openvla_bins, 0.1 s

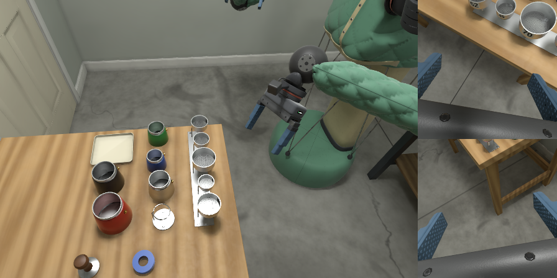R 123 -490 991, -26 97 2, -96 -26 13, 110. L 142 -6 735, -45 82 36, -45 -55 70, 110. Camera 757, 3 -61 -79

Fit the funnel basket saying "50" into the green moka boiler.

128 128 128 128 128 128 255 116 126 134 127 118 124 255
